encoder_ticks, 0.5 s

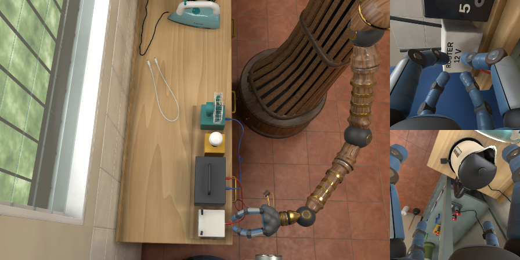R joints -18 104 73 139 -109 -93 -81, 333 -509 345, 5 0 -100, 75 -66 4, 195, tips 0 -110 179, 109 0 179, 0 109 179, -109 0 179. L joints 86 44 -67 68 116 -46 -31, 763 684 79, 93 -30 -19, -35 -69 -63, 36, tips 0 28 179, 27 0 179, 0 -28 179, -28 0 179. Torso joints 331. Base. Camera 961 670 1560, -13 -28 -95, -92 39 1
1840,3231,2876,3624,804,995,1126,195,0,-110,179,109,0,179,0,109,179,-109,0,179,3026,2545,1281,2825,3367,1530,1691,36,0,28,179,27,0,179,0,-28,179,-28,0,179,331,0,0,2048

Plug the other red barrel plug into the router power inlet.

1839,3230,2876,3624,804,995,1127,195,0,-110,179,109,0,179,0,109,179,-109,0,179,3010,2523,1300,2789,3368,1520,1650,36,0,28,179,28,0,179,0,-28,179,-28,0,179,331,0,0,2048
